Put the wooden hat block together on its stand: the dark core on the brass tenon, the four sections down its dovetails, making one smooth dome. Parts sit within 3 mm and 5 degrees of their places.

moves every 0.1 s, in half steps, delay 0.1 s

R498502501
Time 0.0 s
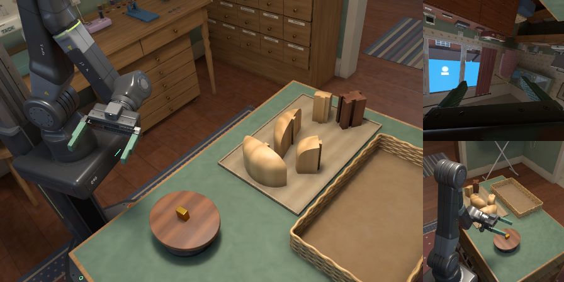C543 R419625383478507403594527481110e399538448

B500503499
B501511495
B503523490
B505534485
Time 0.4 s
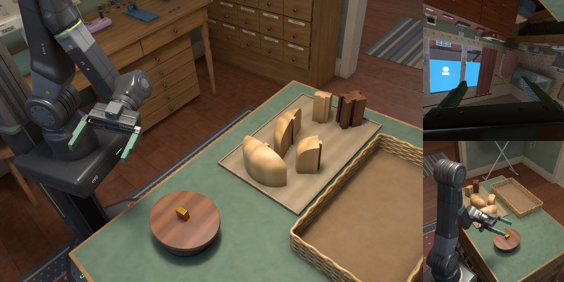C543 R420625387476507403594527479110e402538451

B506543480
B507550477
B508556474
B509561472
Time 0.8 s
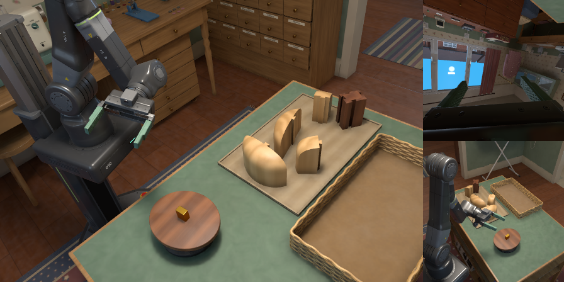C543 R426625400470507405592527473110e413538466

B510564471
B510564471
B509562472
B508558474
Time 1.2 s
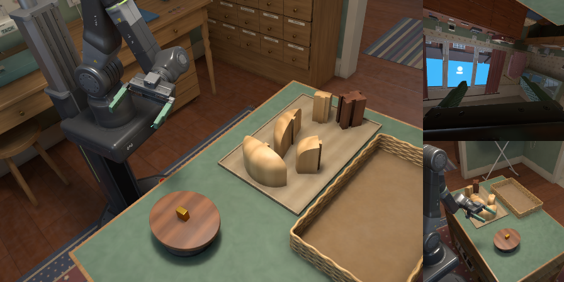C543 R437625417462507408590527465110e429538484

B508552476
B507545479
B505537483
B503527488
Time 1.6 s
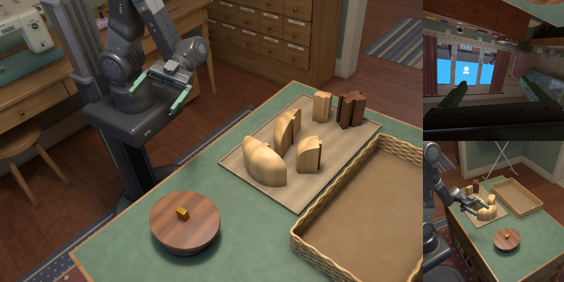C543 R446625429455507411587527459110e442538496

B502515493
hold
hold
R497502499
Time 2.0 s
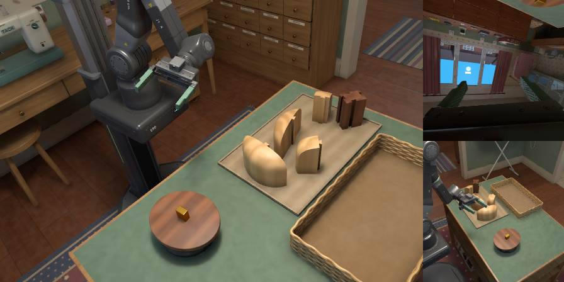C543 R446625430455507411587527458110e444538498

hold
hold
hold
hold
R517508494501496489468
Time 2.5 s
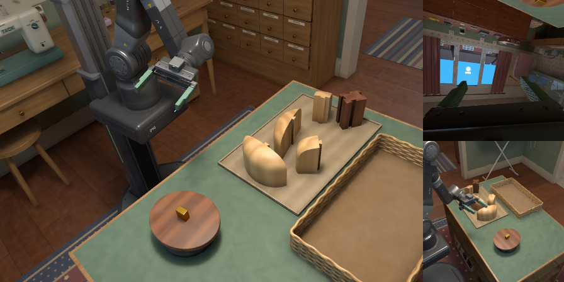C543 R446625430455507411587527458110e444538498

R538514488502492474500
R563520481506488460500
R583526477509486451500
R596530479514486445500
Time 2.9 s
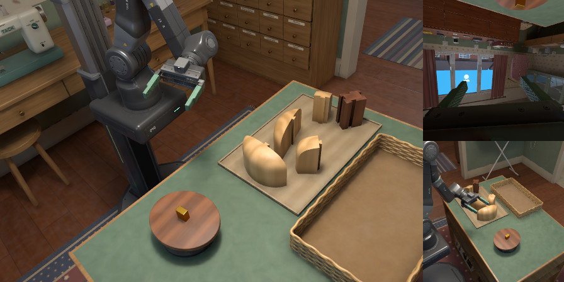C543 R457628427464519409593507464107e443538498

R603530485517488442500
R607530492519490441500
R611530497521492443500
R611530506524494446500
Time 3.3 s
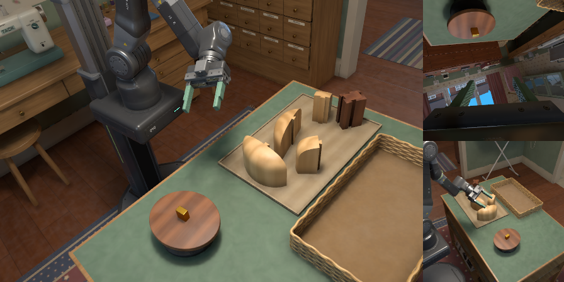C543 R483636424487544411589466470078e444538499

R611528512527496449500
R611528516531500452500
R609528523534502455500
R609526530532504458500
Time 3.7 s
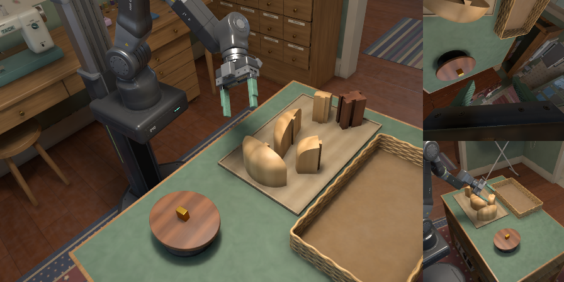C543 R505641426504562421574446461078e448540499

R606526535534504462500
R603526540535506465500
R601524545536508469500
R598522550537508473500
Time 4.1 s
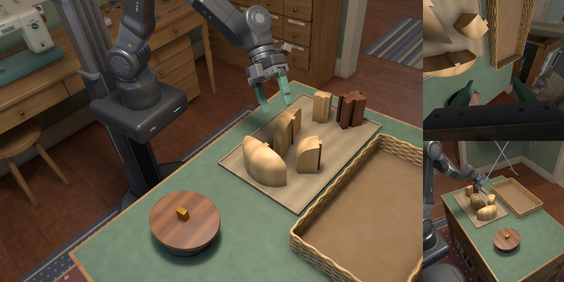C543 R529646434520576439555439443078e457543500

R595522553538510475500
R593522558539512479500
R589520561539512483500
R587520566539512485500
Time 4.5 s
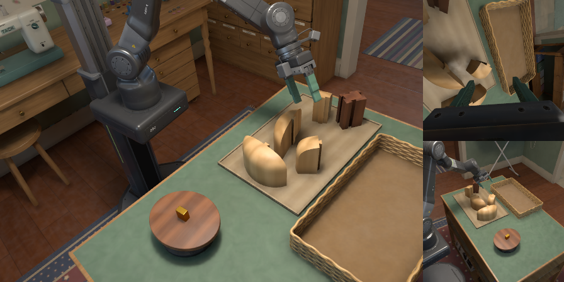C543 R551651446531587460539451422078e467549501

R584520569541512489500
R581518573539512491500
R577518576538512494500
R573520575537514498500
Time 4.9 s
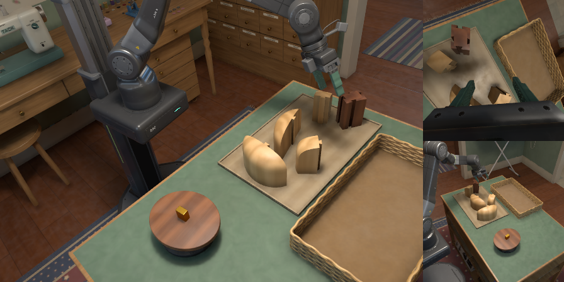C543 R570655461535592484528473408078e478556502

R568522572534512501500
R557530564528510501500
R545538548521508501500
R530540528513504500500
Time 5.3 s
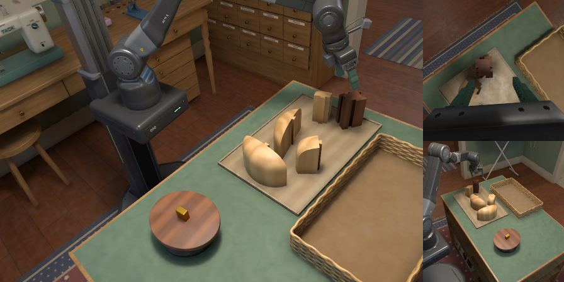C543 R585661476534594502519496402078e488566503

R517536513506502500500
R506520504
hold
hold
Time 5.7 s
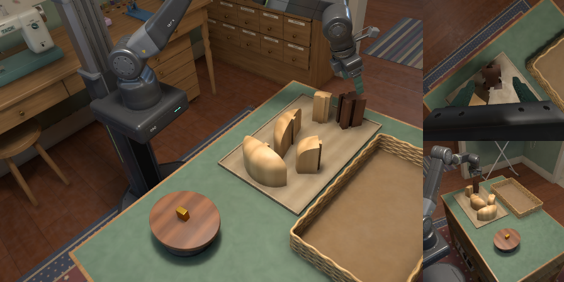C543 R589667479534594506518500402078e492570503

hold
hold
R496500499
R493500498
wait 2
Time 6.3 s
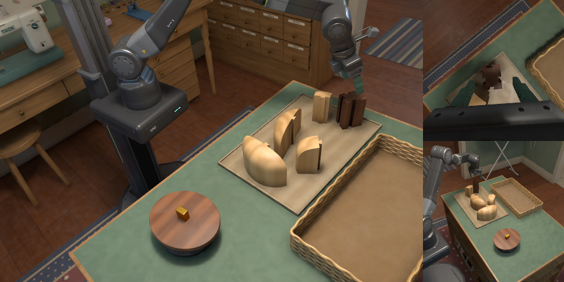C543 R589667479534594506518500402078e491570503

hold
R499516503
R497534505
R498546507
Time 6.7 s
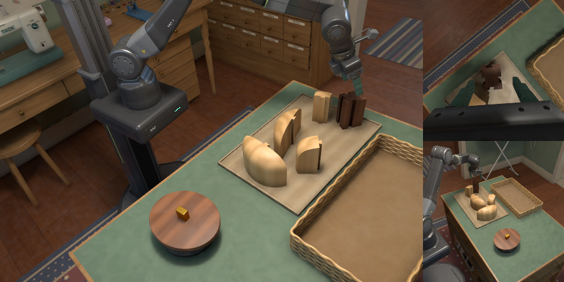C543 R589671479533594506518500402078e493571503

R500548506
R504552507
R510552505
R511548503
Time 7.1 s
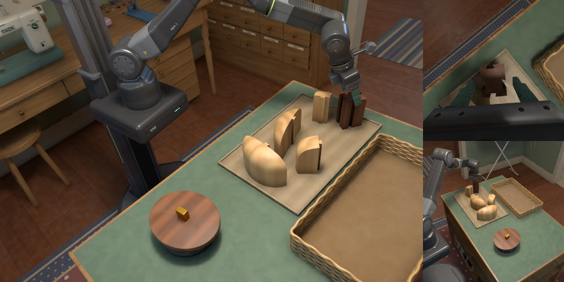C543 R591682481533594506518500402078e497577503

R511540501
R509530501497498499500
R507522502
R503512501
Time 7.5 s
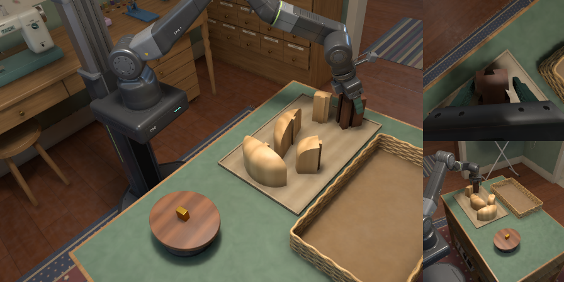C543 R593690481534594506519499402078e501583504

hold
hold
hold
R497500499502500499460
R497500499502500499460
